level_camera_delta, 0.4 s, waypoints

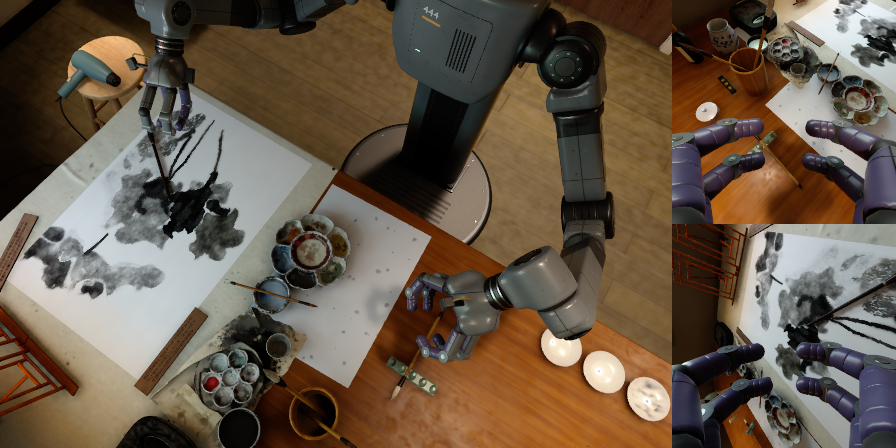R -393 975 641, -19 74 -65, 6 67 74, 34, tips 22 -30 157, 22 23 156, -22 23 156, -22 -23 156. L 163 949 189, -58 80 -12, -20 0 98, 45, tips 22 32 156, 22 -32 156, -22 -32 156, -22 32 156. Camera 1943, 0 92 39, 100 0 0

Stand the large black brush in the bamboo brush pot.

R470530520503521470487t500508499i500495499m500495499r500505499 L590480465500483500501t500500501i500500500m500500500r500500500
